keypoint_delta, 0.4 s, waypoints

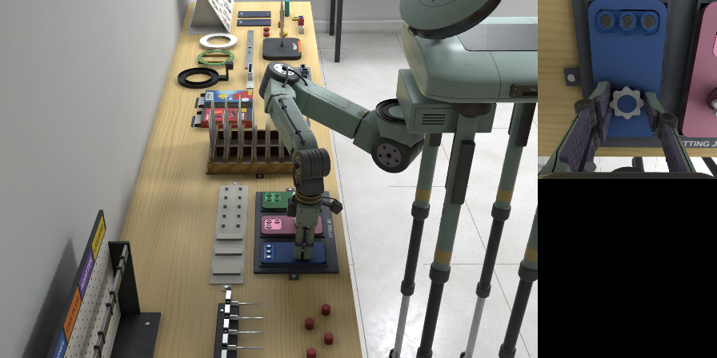R 76 1079 1315, -7 100 0, 0 0 100, 39. Base. Camera 1120, 0 55 83, 100 1 0

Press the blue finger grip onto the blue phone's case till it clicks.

R500483500499500470499500532 B500500500
